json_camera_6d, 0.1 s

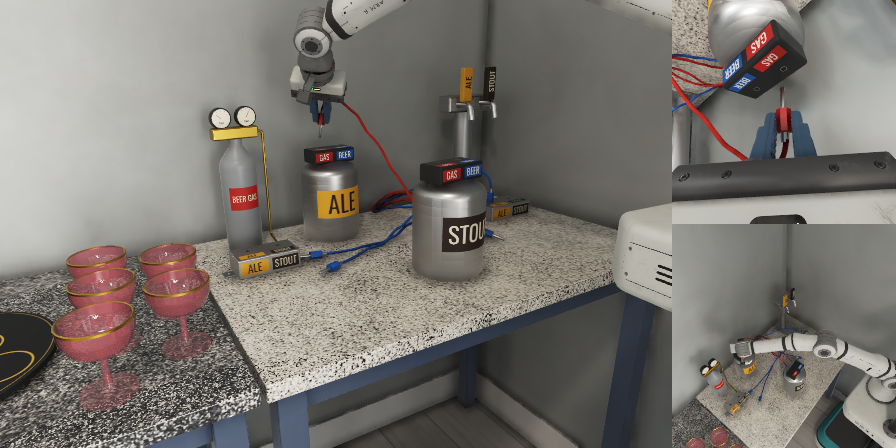R -33 -243 1052, 3 49 87, -98 -15 12, 15. Camera 375, -4 -95 -31
{"arm": {"position": [-0.033, -0.243, 1.052], "rotation": [-0.187, 0.859, -0.476, -0.982, -0.149, 0.117], "gripper": 0.015}}

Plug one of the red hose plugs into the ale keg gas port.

{"arm": {"position": [-0.043, -0.235, 1.050], "rotation": [-0.062, 0.882, -0.466, -0.997, -0.033, 0.071], "gripper": 0.000}}
